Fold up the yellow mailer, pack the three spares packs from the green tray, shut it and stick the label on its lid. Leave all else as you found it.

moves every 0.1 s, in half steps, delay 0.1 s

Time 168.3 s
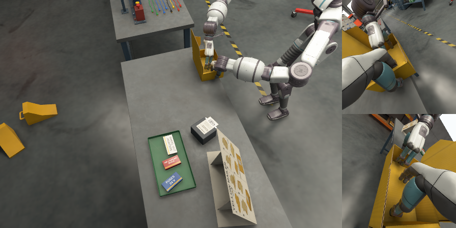C554 R544833608487599500489499401102t520496653i529620654m506618654e600763733 L555830567494600499520500402005t522454650i529430654m506427652e659764495

Lt502482494i500519493m500505499
Lt503480493i499520493m500505499
Lt501488496i499512496m500503499
L498502500t500498499i500502499m500500499
L496500498t500500499i501499499m500499499
L496498500t500501500m500499500
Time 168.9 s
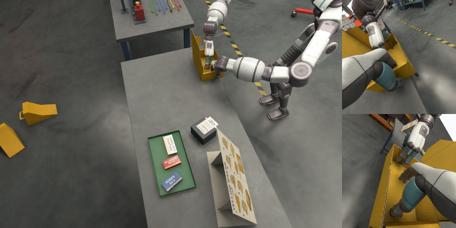C554 R544833608487599501489499401102t520496653i529620654m506618654e600763733 L555830567494600499520500402005t521455651i529430655m506428652e659763495

L496486500i500500499m500499500
L496458500t500501500i500499500m500498500e496476490
L496432498t500503500i500497500m500495500e496464486
L496418500t500512501i500489500m500491501e496462486
L496426490500496502500t500513502i500488500m500491502e504466484
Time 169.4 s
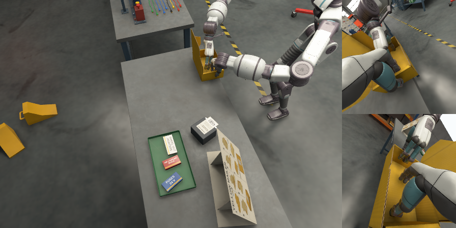C554 R544833608487599501489499401102t520496653i529620654m506618654e600763733 L555822567494600499520500402011t521457651i530427655m506425652e658759493

L493452468498486510500t500509502
L491482454496480514500t500503501m500497501
L495516466498486510500
L496532488
L494536498m500499500
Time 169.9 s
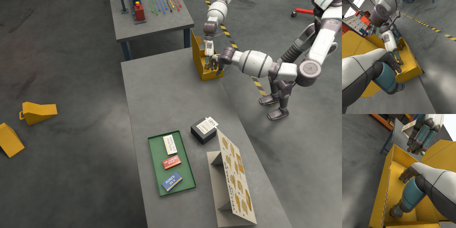C554 R544833608487599501489499401102t520496652i529620654m506618654e600763733 L554811560487599496530500404034t521469653i530415655m506416654e664754487

L494534500
L496542496
L496546494i500497501
L496544494i500496502
Li500495502
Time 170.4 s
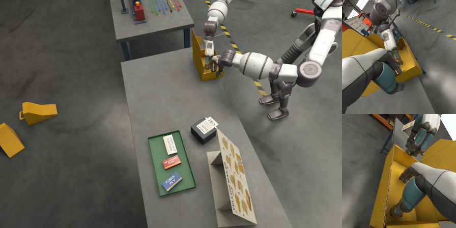C554 R544833608487599501488499401102t519497653i529621654m506618654e600763733 L554813561486599498530503405033t521469653i530418653m506415654e665757488

Li500494503
Li501493503
L496536492t500504500i501488503m500496500
L494518494t500507500i501482502m500493500
L494500496t500510500i501477502m500490500e494484496
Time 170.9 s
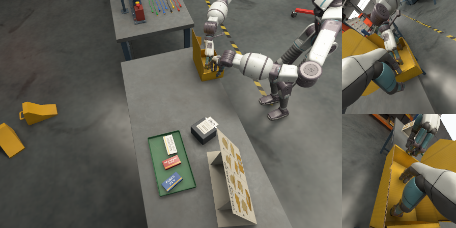C554 R544833608487599501488499401102t519497653i529621654m506618654e600763733 L554813561486599499530503405040t521473653i530415654m506411654e665757488

L494480502i501478501e492476496
L494460496504496500500i500497500
L496460476526486501500i499507499
L497474456546478501500
L495480446554474501500i500505499
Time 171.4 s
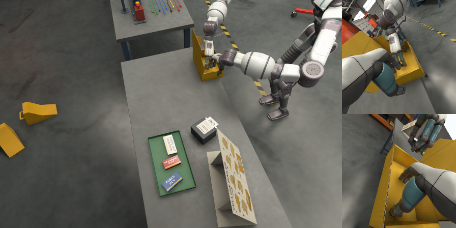C554 R544833608487599501489499401102t520497653i529621654m506618654e600763733 L554806557486598512537516409057t521480653i530402654m506404654e671756484

L493478448556474503500i500502500
L493468454558474503500e562538487
L491454458558472501500
L487434462558472501500
L485424466558474501500
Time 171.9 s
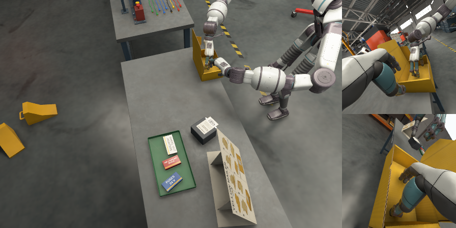C554 R544833608487599500489499401102t520496653i529620654m506618654e600763733 L552795549478584549553552434056t521480653i530404654m506404654e683763481

L485418468558474503500
L476430480558474503500e532564519
L456458501558472503500e509604552
L438490523558472501500e488640592
L427508535558472501500e476642612
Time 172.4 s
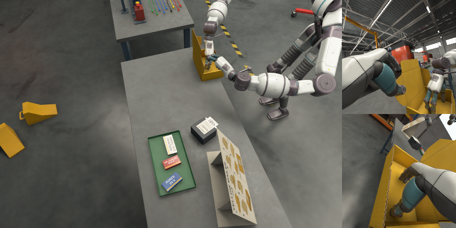C554 R544833608487599500489499401102t520496652i529620654m506618654e600763733 L546776546462552576562575479056t521480653i530404654m506404654e691778485

L427512539556474503500e472628619
L431514545550476503500e467618629
L441512553540480501500e467602631
L459510565522488500500e474570602
L475506566506496506500e479540570
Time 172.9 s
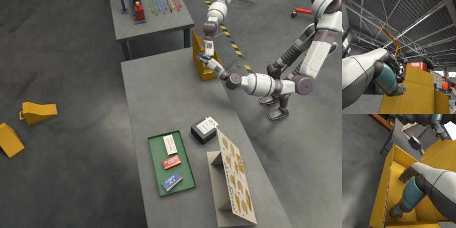C554 R544833608487599500489499401102t520496653i529620654m506618654e600763733 L529776558447519583562576522056t521480653i530404654m506404654e683808514

L487506548492500518500
L493506526481504532500
L496506508471508541500
L498504502467510547500e453498537
L504500500467512549500
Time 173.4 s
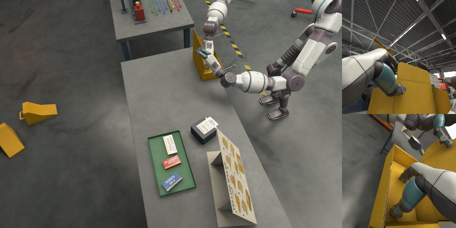C554 R544833608487599501489499401102t520496653i529620654m506618654e600763733 L528776567445517582542590509056t521480653i530404654m506404654e676815530

L510500504467512549500
L512500506465508549500
L514502506463502551500t495497500i501501500e474482499
L514506508461500551500t493492499i501504500m500502500e480482494
L512508506459500551500t492487499i501508500m500503500e482484492
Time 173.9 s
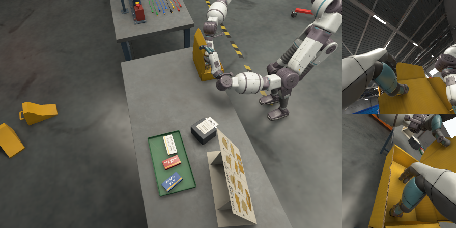C554 R544833608487599501489499401102t520496653i529620654m506618654e600763733 L532776568442517580500598480058t530482653i529404654m506404654e667813535

L510514506459500549500t493486498i501508499m500504499e484486490
L510520510457498549500t493491499m500503500e490488488
L508528512457496547500t494499500i501503500e500492488
L508542512461490541500t494504500i501501500
L506556508471484525500t494506501i501500500m500499500
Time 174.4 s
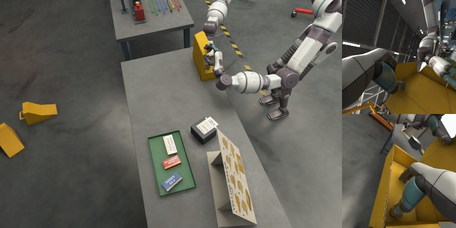C554 R544833608487599501489499401102t520496652i529620654m506618654e600763733 L536779569433517572464577448038t527467652i529409654m506408654e665810533

L502556506484484512500t496509501i501499500
L498538502492490504500
L494520502t498507501
Lt498506501i501502500
Lt498506501i501502500
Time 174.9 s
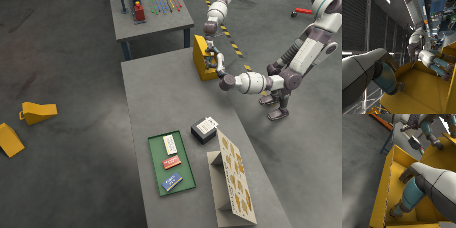C554 R544833608487599501489499401102t520496652i529620654m506618654e600763733 L537786570425517564462568438044t523471652i529406654m506407654e671814534

Lm500499500
L490500498504504494500i501502500
L484472494516514484500
L478452490527520473500t498504500
L476458490531516465500e468476495
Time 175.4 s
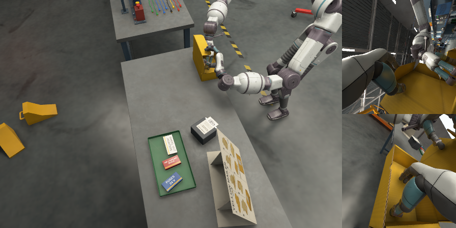C554 R544833608487599501489499401102t520496652i529620654m506618654e600763733 L536782570430517570463575445049t523476653i529405654m506406654e669813534

L480478490533508461500e490492498
L482490490535504459500e504504504
L482494488535502459500
L480498486533500457500t500502500i500498500m500498500
L482502480531500459500t500503500i500497500
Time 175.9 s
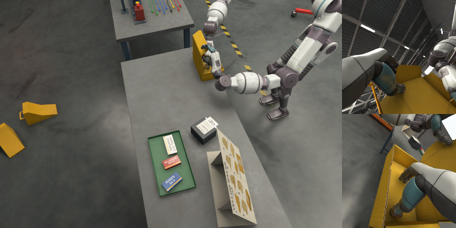C554 R544833608487599501489499401102t520496653i529620654m506618654e600763733 L533776568442518579492596473050t521477653i530407654m506406654e665810534

L491502468527500465500
L501504454521498472500e524502476
L515504432510498484500e531498465
L523504424508498488500e535496459
L521506430513496472500e547498455
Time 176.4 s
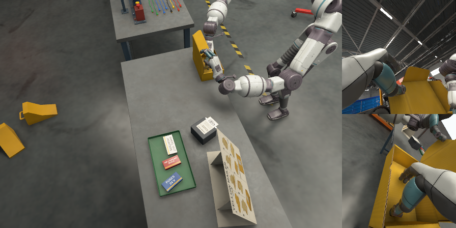C554 R544833608487599501489499401102t520496653i529620654m506618654e600763733 L534775556446518582516598489055t521480653i530404654m506405654e670811529

L513506442519496454500e557496447
L511506448523494446500e561490439
L511508446525494446500e563480431
L511508446525494446500e561466425
L505512450523494446500e554456423
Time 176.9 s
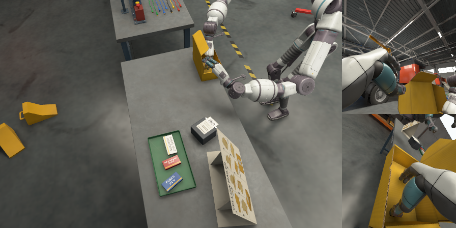C554 R544833608487599501489499401102t520496652i529620654m506618654e600763733 L539777540452524584557581509055t521480653i530404654m506404654e686806511

L491524462523494446500e537448429
L472544475523494446500e515446438
L452562487523494446500e489446454
L438574497523494446500e469446465
L432578501521494446500
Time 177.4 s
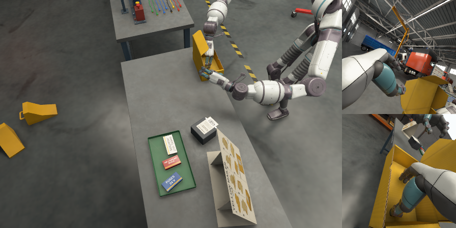C554 R544833608487599501489499401102t520496652i529620654m506618654e600763733 L534785535460526588585547524055t521480653i530404654m506404654e690796499

L432580501521494444500
L434580499521494444500
L442568499517494452500
L464542499509496472500
hold
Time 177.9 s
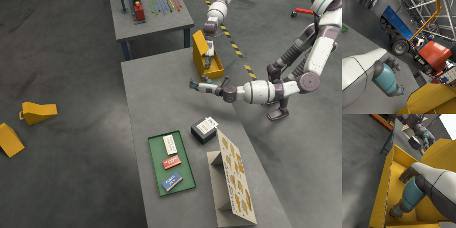C554 R544833608487599501489499401102t520496652i529620654m506618654e600763733 L520803535468524592595502532055t521480653i530404654m506404654e675783496

L496506500496498498500
hold
L496504500
L494508516
L487510550
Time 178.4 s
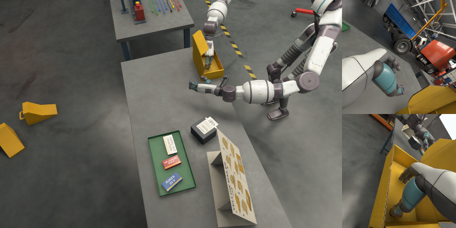C554 R544833608487599501489499401103t520496652i529620654m506618654e600763733 L519803535468526591594500533055t521480653i530404654m506404654e674781495

L491514570e494504506
L513512556e514500492
L537510533e536498481
L548510523e544500477
L545512531e538500481
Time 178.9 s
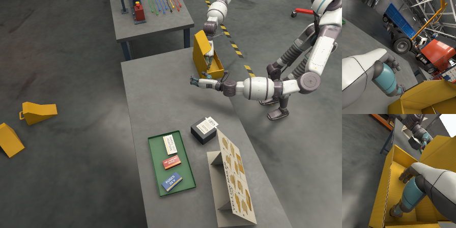C554 R544833608487599500489499401103t520496652i529620654m506618654e600763733 L525805548467526591594501534054t521478653i530404654m506404654e679782493

L535508541t501502501e528498485
L523498546e516490486
L509486548t501504501e500480486
L499474550t502505501e486470488
L491470552t502506501e476464490
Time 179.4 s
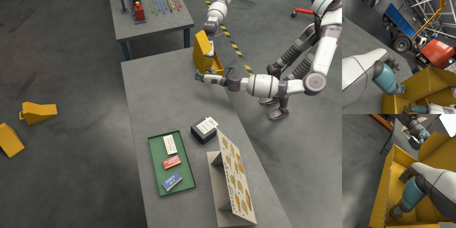C554 R544833608487599500489499401103t520496652i529620654m506618654e600763733 L531804557467526591594501534053t520477653i530404654m506404654e683780490

L487474544t503505500e476466492
L489488526t503503500e484480496
Le494492498
Lt502499500
hold
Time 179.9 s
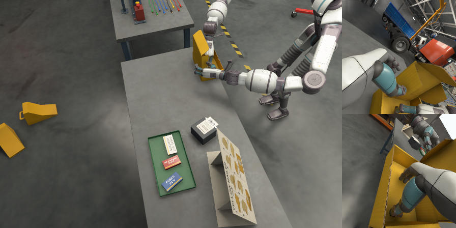C554 R544833608487599501489499401103t520496652i529620654m506618654e600763733 L530799564468526591594501533058t522483653i530404654m506404654e679774488

L494504502t500497500i500502500m500502500
L492504506t500494500i500504500m500504500
L492504510502502500500i500504500m500504500
L492504510t499495499i500504500m500504500
L492506510500502498500t500495499i500504500m500504500
